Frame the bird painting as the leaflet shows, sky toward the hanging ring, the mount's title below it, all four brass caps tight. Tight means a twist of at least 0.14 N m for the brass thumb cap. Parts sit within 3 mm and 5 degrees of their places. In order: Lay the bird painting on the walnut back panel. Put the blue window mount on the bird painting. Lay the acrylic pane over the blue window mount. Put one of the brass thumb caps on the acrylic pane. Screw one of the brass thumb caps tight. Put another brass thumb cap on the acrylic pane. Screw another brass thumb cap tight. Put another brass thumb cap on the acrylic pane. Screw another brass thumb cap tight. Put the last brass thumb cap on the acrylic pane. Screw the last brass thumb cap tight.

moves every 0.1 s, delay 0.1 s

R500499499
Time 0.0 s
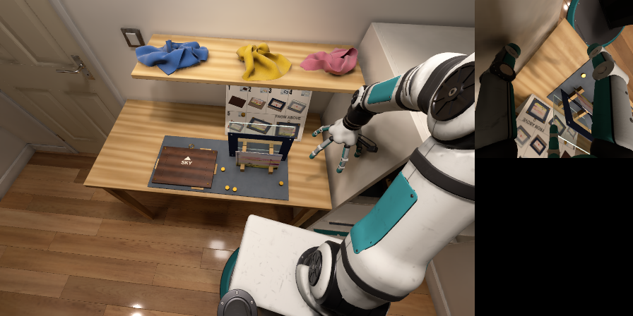C560 R594667355500600500404500527158t500410647i585472647m553573647r447573647l415472647e568537283 E516560

E490498
E466493
E434487
E402480
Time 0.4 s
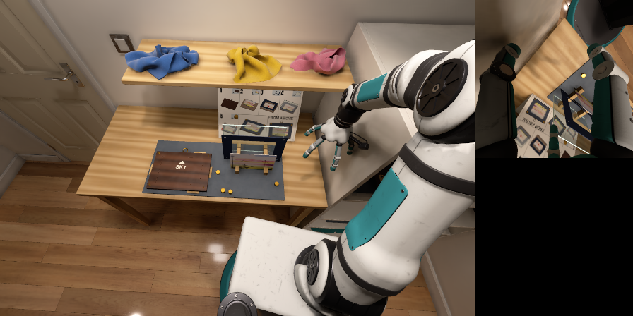C559 R578667365500600500401500515158t500410647i585472647m553573647r447573647l415472647e561537291 E509558

E381476
E374475
E385477
E410482
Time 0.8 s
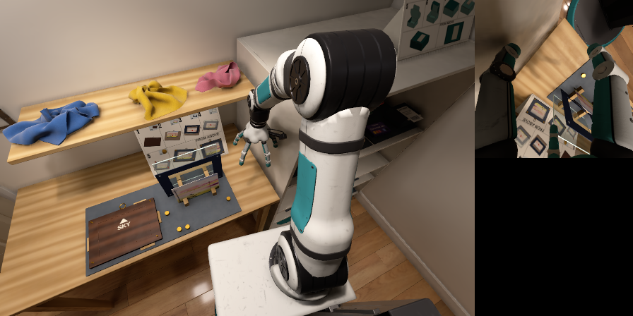C553 R501669384500600500407500464158t500410647i585472647m553573647r447573647l415472647e524539311 E479552

E445489
hold
hold
hold
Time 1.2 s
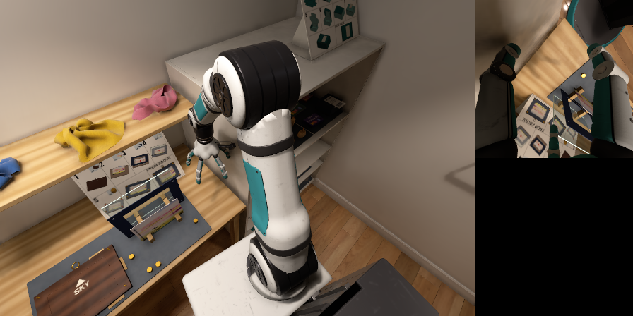C550 R472670380500600500415500447158t500410647i585472647m553573647r447573647l415472647e508540313 E468550

hold
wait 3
B500502500
B499506501
R501499499 B499511501
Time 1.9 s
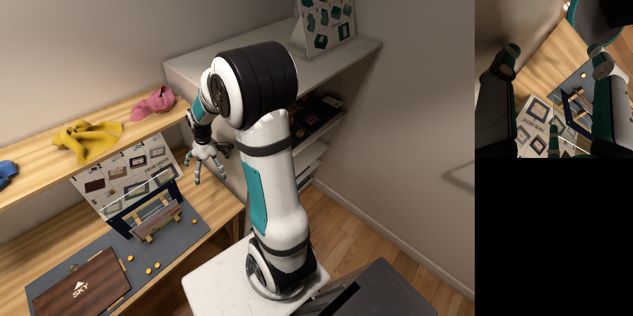C550 R471670380500600500415500447158t500410647i585472647m553573647r447573647l415472647e507540313 E468550

B499516502
B498520502
B498524502
B498528503
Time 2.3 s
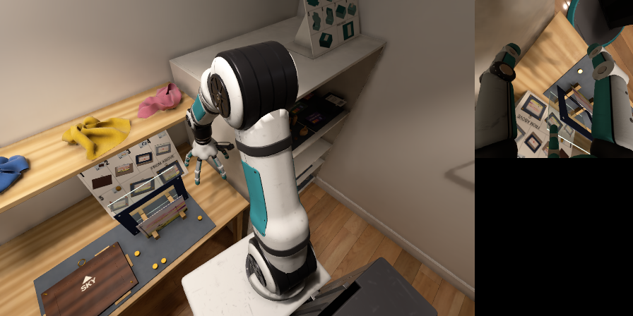C550 R472670380500600500415500447158t500410647i585472647m553573647r447573647l415472647e508540313 E468550

B497532504
B497535504
B497539504
B496543505
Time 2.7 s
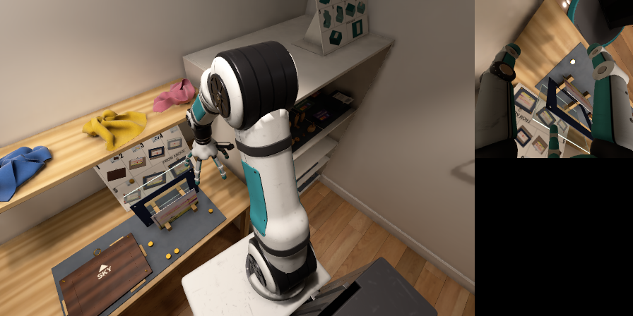C550 R472670380500600500415500447158t500410647i585472647m553573647r447573647l415472647e508540313 E468550

B496547505
B496549505
B495552506
B495555506
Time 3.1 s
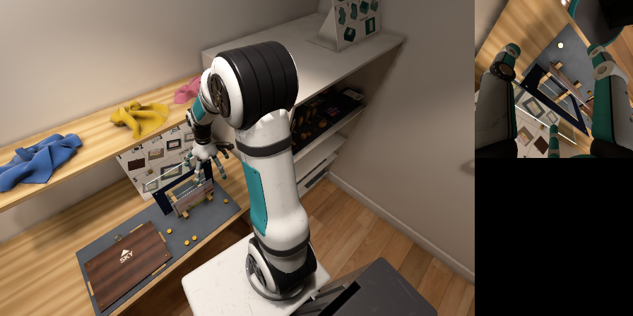C550 R472670380500600500415500447158t500410647i585472647m553573647r447573647l415472647e508540313 E468550

B495557506
B495559506
B495561507
B494562507
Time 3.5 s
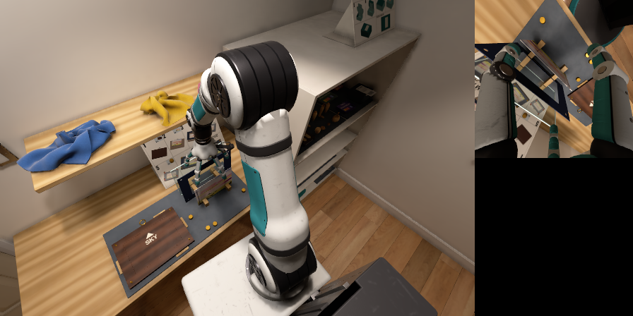C550 R472670380500600500415500447158t500410647i585472647m553573647r447573647l415472647e508540313 E468550

B494563507
B494564507
B494565507
B494566507
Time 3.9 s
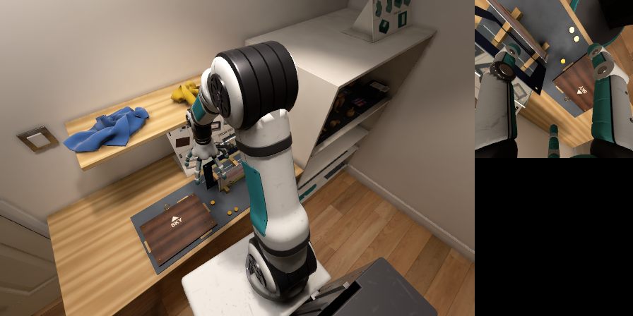C550 R472670380500600500415500447158t500410647i585472647m553573647r447573647l415472647e511540315 E468550

B494566507
B494565507
B494564507
B495563507
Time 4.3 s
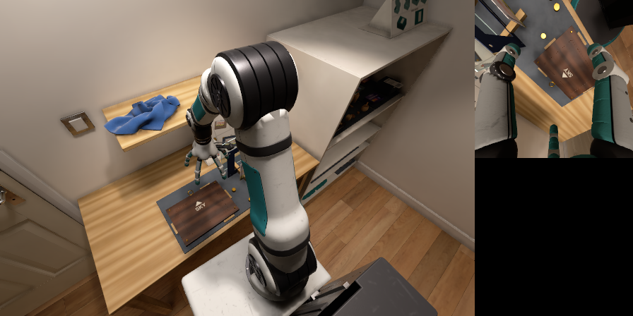C550 R472670380500600500415500447158t500410647i585472647m553573647r447573647l415472647e508540313 E468550

B495562507
B495561507
B494559506
B495556506
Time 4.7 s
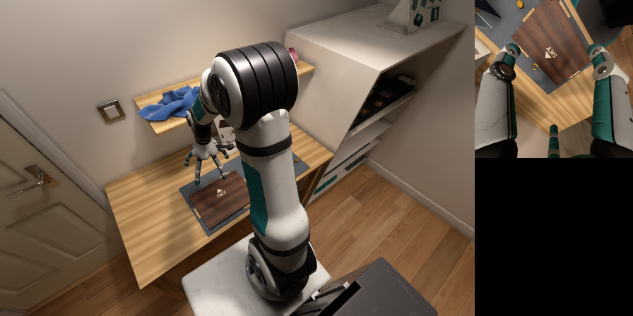C550 R472670380500600500415500447158t500410647i585472647m553573647r447573647l415472647e508540313 E468550

B495554506
B495552506
B496549505
B497545505
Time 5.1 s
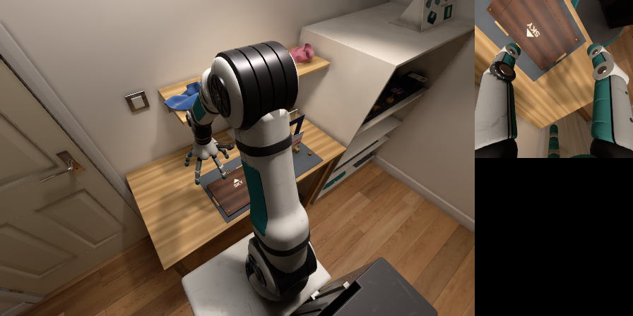C550 R472670380500600500415500447158t500410647i585472647m553573647r447573647l415472647e511540315 E468550

B496542505
B496539504
B497536503
B498531503
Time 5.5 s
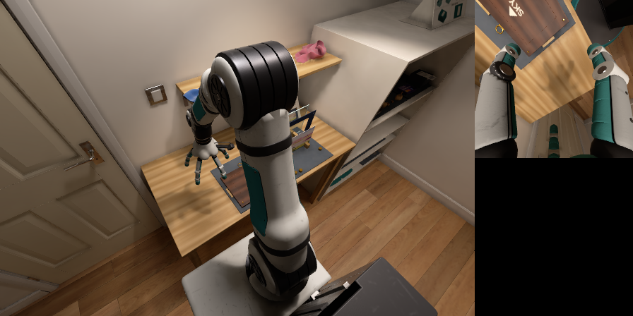C550 R472670380500600500415500447158t500410647i585472647m553573647r447573647l415472647e510540315 E468550

B498527503
B498523503
B498519502
B498515502
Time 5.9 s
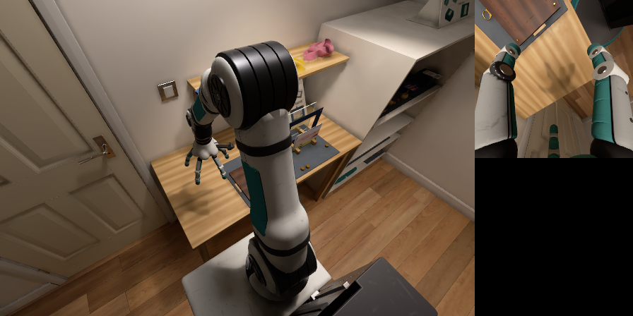C550 R472670380500600500415500447158t500410647i585472647m553573647r447573647l415472647e508540313 E468550

B499510501
B500506501
hold
hold
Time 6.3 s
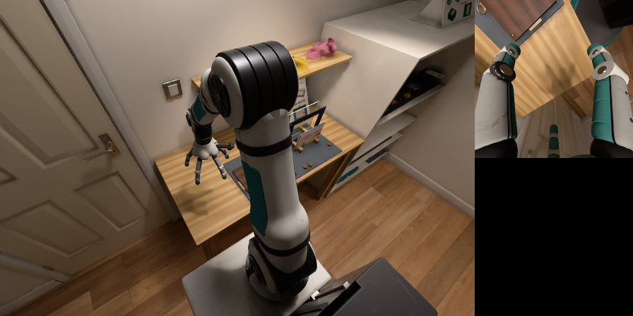C550 R472670380500600500415500447158t500410647i585472647m553573647r447573647l415472647e508540313 E468550

hold
hold
hold
R501501499
R501507500e500508500
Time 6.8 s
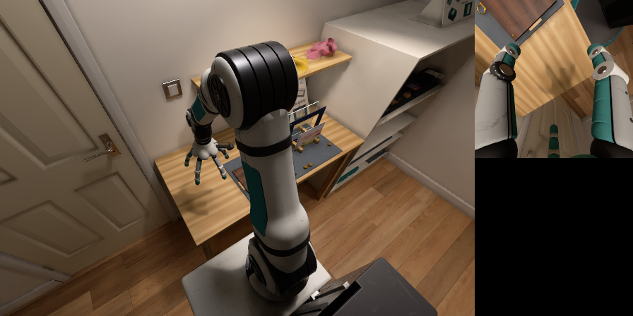C550 R472670380500600500415500447158t500410647i585472647m553573647r447573647l415472647e508540313 E468550

R501514500e500516500
R502518500e500520499
R502517499e501518499
R501511499e500513499
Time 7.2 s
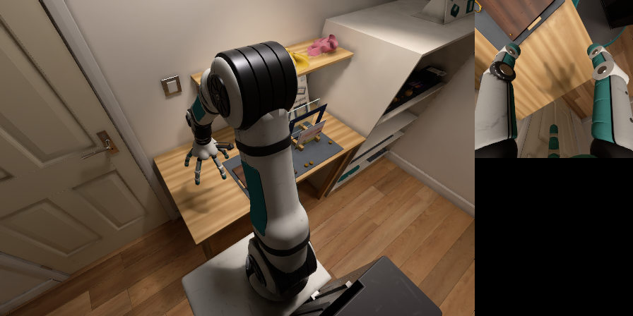C550 R472670380500600500415500447158t500410647i585472647m553573647r447573647l415472647e508541313 E468550

hold
hold
hold
hold
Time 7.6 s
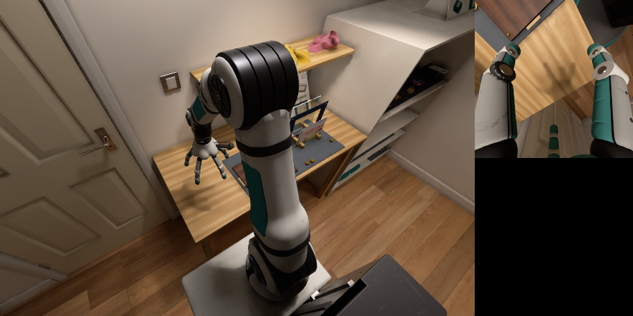C550 R472670380500600500415500447158t500410647i585472647m553573647r447573647l415472647e508540313 E468550

hold
R509503503500503498500t500503500i497501500m498498500r502498500l503501500
R518506508501506494500t500506500i494502500m496495500r504495500l506502500
R530511514502511490500t500509500i492503500m495493500r505493500l508503500
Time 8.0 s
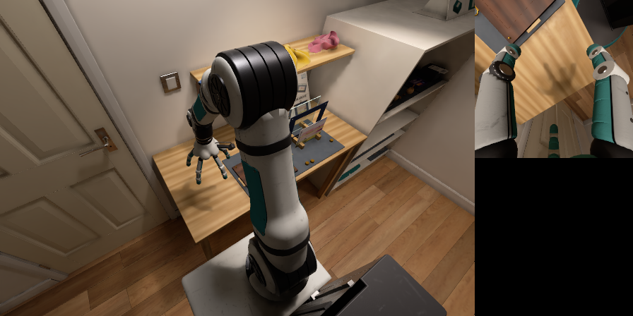C550 R475672382504600500413504451157t500414647i582473647m551570647r449570647l418473647e508541315 E468550

R540516519502515486500t500510500i491503500m494492500r506492500l509503500
R546517522503517484500t500509500i491503500m494492500r506492500l510503500
R549517523505518483500t500507500i490503500m494492500r506492500l510503500
R549516524507518483500t500505500i490503500m494491500r506491500l510503500
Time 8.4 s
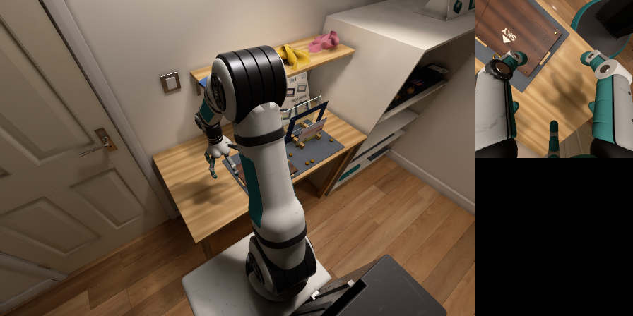C550 R495679391527596500407526474132t500426647i570477647m543560647r457560647l430477647e507546325 E468550

R550515524509517483500t500505500i490503500m494491500r506491500l510503500
R550514524510516482500t500506500i490503500m494491500r506491500l510503500
R550513525512516482500t500507500i490503500m494491500r506491500l510504500
R550512526514515483500t500508500i489504500m493491500r507491500l511504500
